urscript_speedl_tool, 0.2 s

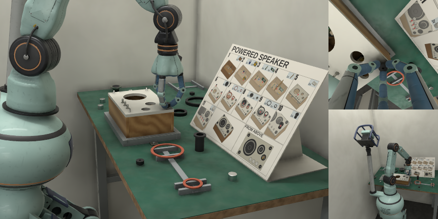R 10 370 1162, -1 100 1, 61 1 -79, 16, tips 0 -16 145, 14 7 145, -14 8 146. Base. Camera 481, 0 32 95, 100 0 0

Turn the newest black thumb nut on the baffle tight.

speedl(in_tool([0.000, 0.000, 0.000, 0.00, 0.01, 2.26]), a=5)
rq_move(253)
set_thumb([0.000, 0.000, 0.000])
set_index([0.000, 0.000, 0.000])
set_middle([0.000, 0.000, 0.000])
set_base([0.000, 0.000, 0.00])
